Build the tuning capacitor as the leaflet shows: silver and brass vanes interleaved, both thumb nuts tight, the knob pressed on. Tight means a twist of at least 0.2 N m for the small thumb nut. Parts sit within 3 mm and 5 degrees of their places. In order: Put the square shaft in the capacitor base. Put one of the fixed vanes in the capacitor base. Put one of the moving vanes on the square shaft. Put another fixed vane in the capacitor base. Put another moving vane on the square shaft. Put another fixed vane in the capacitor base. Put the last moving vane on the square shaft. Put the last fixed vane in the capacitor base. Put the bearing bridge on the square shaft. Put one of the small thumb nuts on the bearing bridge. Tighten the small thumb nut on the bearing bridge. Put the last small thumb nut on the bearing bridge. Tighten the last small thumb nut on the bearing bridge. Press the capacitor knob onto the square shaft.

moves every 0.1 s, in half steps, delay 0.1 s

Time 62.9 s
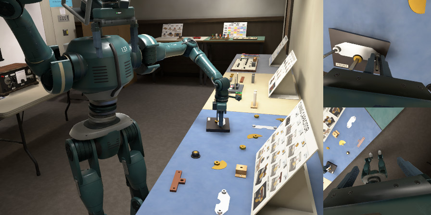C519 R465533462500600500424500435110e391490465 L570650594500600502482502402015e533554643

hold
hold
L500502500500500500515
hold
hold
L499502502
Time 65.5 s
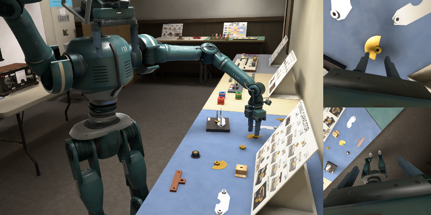C519 R465533462500600500424500435110e391490465 L605651568500600500527500404044e554558607

hold
hold
L511504505
L520510510
L515518506e503506482
L509522501e503508482
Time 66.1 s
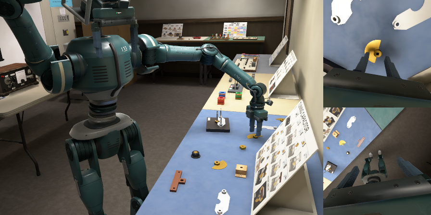C519 R465533462500600500424500435110e391490465 L607653569499600500527500404044e554559605

L504520501e502510487
L502518501e499506492
L500510500
hold
hold
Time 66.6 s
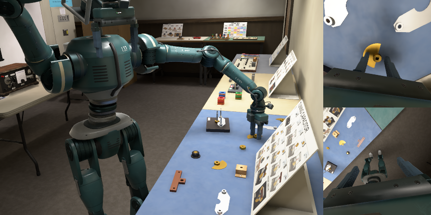C519 R465533462500600500424500435110e391490465 L608656569500600500527500404044e555561603

L500500500500500500460
L500500500500500500460
L500500500500500500460
hold
hold
hold
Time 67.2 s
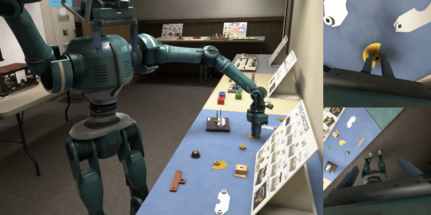C519 R465533462500600500424500435110e391490465 L608656569500600500527500404023e555561603

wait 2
L500496500
L500488500
L499472502500498500500
L495458506500490500500
L479452519500462500500
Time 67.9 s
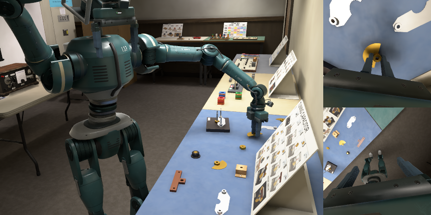C519 R465533462500600500424500435110e391490465 L607649570500600500534500406023e554558606

L462452535500434500500
L452456542499422502500
L451458544500418503500
L451460544500414503500
L452462542500414503500
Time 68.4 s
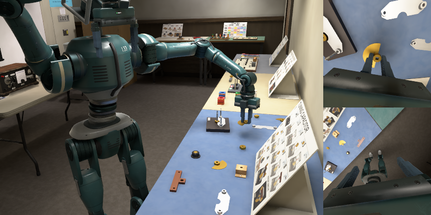C519 R465533462500600500424500435110e391490465 L595639580500600500586500449023e545553627

L452464542500414503500
L451470544502416501500
L451478544502416501500e447514556
L451484544499416502500e447518553
L452492542499414502500e449514547
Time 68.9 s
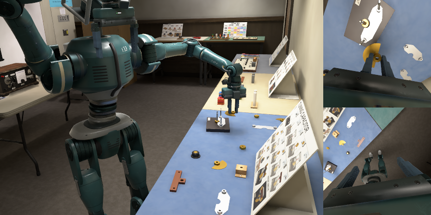C519 R465533462500600500424500435110e391490465 L580631593501600500593500536023e531556644

L453498545500414503500e447512543
L451500544500416503500e447510538
L452500542499418502500e444508536
L456502540502424501500e448508531
L464502533502434501500e455508524
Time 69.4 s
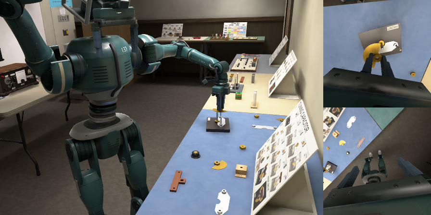C519 R465532463500600500424500435110e391490465 L568631604500600500548500588023e516559655

L471502526499448502500
L479500519499464502500
L487500511502478501500
L494500505500488500500
L496500502500494500500
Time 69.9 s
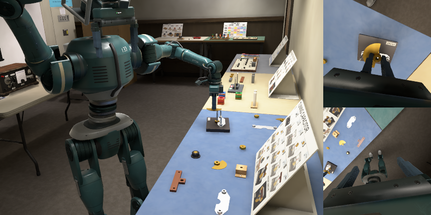C519 R465533462500600500424500435110e391490465 L563631608500600500518500598023e510559658

hold
hold
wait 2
L510504497
L518506496501500498500
L522508494503500500500
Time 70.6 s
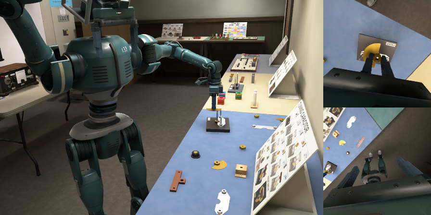C519 R465533462500600500424500435110e391490465 L564632608500600501517499598023e511559657

L519508494503500500500
L512506497
L503504500
L500506500
L500506500
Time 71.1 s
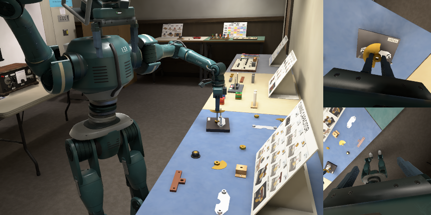C519 R465533462500600500424500435110e391490465 L567634607500600502517498598023e515558656

L500506500
L500508500e501506498
L500510500e501506498
L500512500e501506498
L500512500e500502500
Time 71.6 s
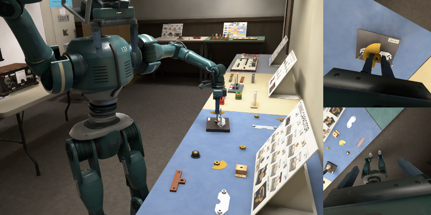C519 R465532463500600500424500435110e391490465 L567636607500600502517498598023e515559655

L500508500
L500508500
L500510500
L500518500
L500528500
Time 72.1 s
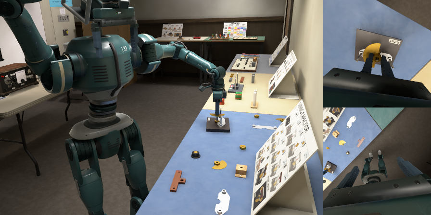C519 R465533462500600500424500435110e391490465 L567640607501600502517498598023e516559655

L500532500
L500532500
L500524500
L500516500
L500510500
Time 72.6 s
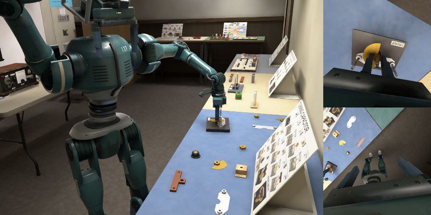C519 R465533462500600500424500435110e391490465 L567648607500600502518498598023e520559653

L500506500
hold
hold
L500502500500500500515
hold
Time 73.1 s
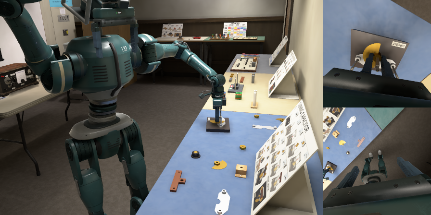C519 R465533462500600500424500435110e391490465 L567649607501600502518498598025e520559653

hold
hold
L498496499
L500480500e487506508
L502460501499498502497
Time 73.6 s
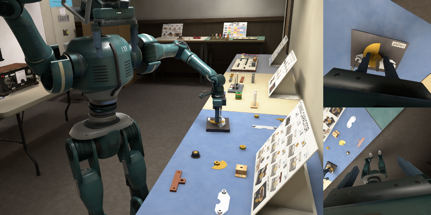C519 R465533462500600500424500435110e391490465 L567647607501600502518498598038e519559653

L508436499497492500500
L518426496497482500500
L549462491497456500500e522504486
L578508485499430502500e559500464
L589532483500420503500e579488446
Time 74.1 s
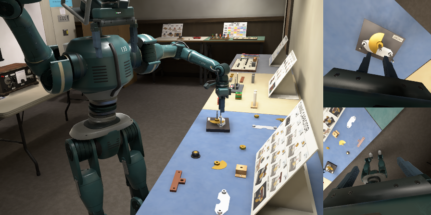C519 R465533463500600500424500435110e391490465 L577636605500600500484500599035e523559651

L591536484500418500500e579478439
L591536484500418500500e580474427
L586536484500420500500
L582534483500424500500
L575532485500432500500e553506417
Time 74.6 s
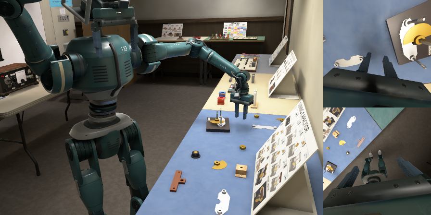C519 R465533462500600500424500435110e391490465 L604647601499600500416500555035e544554630

L558526488500446500500e537516433
L540518492500462500500
L525510496498478499500
L514506498501488498500
hold
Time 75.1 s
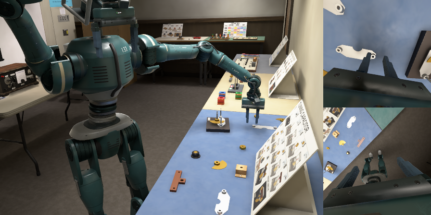C519 R465533462500600500424500435110e391491465 L612650599500600500405500530035e550557618

hold
hold
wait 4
L499500502
hold
hold
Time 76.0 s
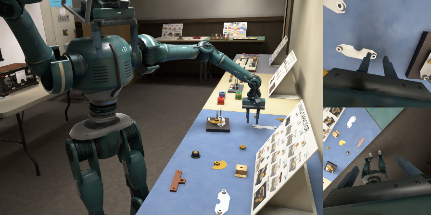C519 R465533462500600500424500435110e391491465 L612650599500600500405500531035e550557618

hold
L510506507
L517514510
L514520508
L506522505
L503520502
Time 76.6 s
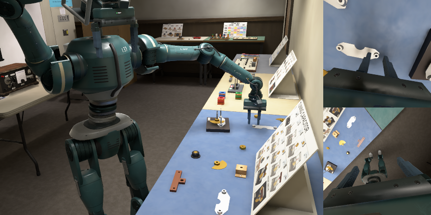C519 R465533462500600500424500435110e391491465 L615653601500600500405500531035e552560613

L500516500498498499500
L500510500
L500504500500500500500
hold
L500502500500500500465
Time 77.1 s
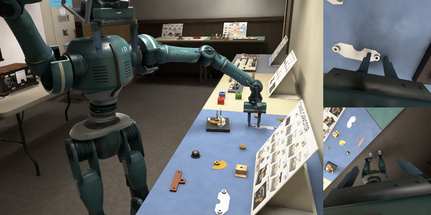C519 R465533462500600500424500435110e391491465 L615656601500600500405500530035e552562612

hold
hold
hold
hold
hold
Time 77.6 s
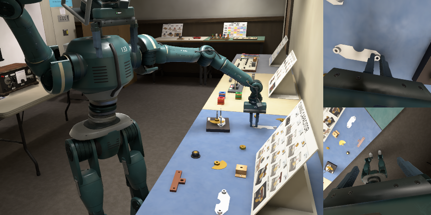C519 R465533462500600500424500435110e391491465 L615656601500600500405501530015e552562612

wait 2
L500498500
L500492500
L499476502500502500500
L494462505500508500500
L469454515500530500500
L444452526500554500500
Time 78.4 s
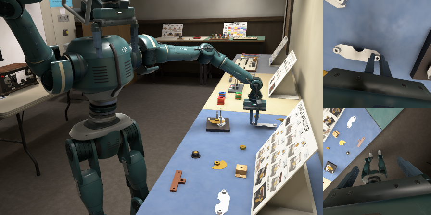C519 R465533462500600500424500435110e391491465 L614650602500600500406500535015e549557620

L426454533500568500500
L420458536500574500500
L418460534500578500500
L418462534500578500500
L419466537500576500500
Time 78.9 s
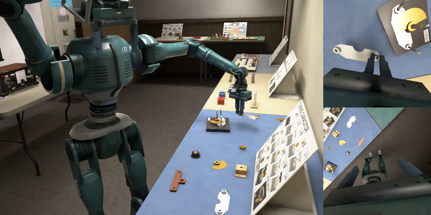C519 R465533462500600500424500435110e391491465 L590638612500600500456500590015e530555646

L421472537500574500500
L430480531500566500500e431500544
L444490523502554501500e449500530
L460498518502540501500e464500519
L469502515500528500500e473498513
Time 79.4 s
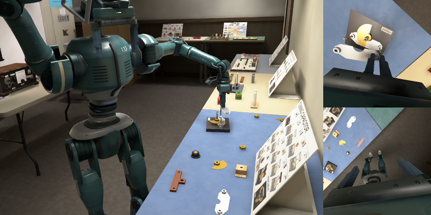C519 R465533463500600500424500435110e391490465 L574633619500600500508500600015e513554657

L480504507499518502500
L488502506499510502500
L496502502500504500500
hold
L500500500
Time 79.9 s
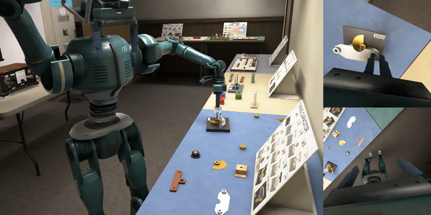C519 R465533462500600500424500435110e391490465 L570634621500600500520500598015e510554658

hold
hold
L508502499
L518504496500500503500
L522506494
L519506494
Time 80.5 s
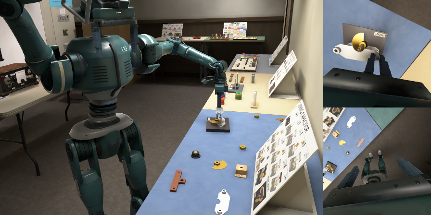C519 R465533462500600500424500435110e391490465 L573634620499600500520500598015e514554656

L510506497
L503506500
L500506500
L500506500
L500506500
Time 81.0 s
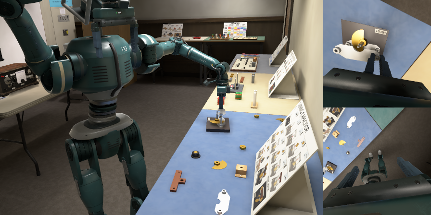C519 R465533462500600500424500435110e391490465 L574636620499600500520500598015e516554655

L500508500
L500512500
L500516500
L500520500
L500526500
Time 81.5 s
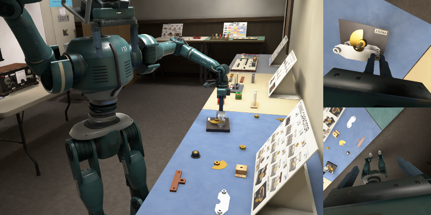C519 R465533462500600500424500435110e391490465 L575640620499600500520500598015e517554655

L500530500e509506494
L500530500e509506494
L500522500e509506494
L500516500
L500510500
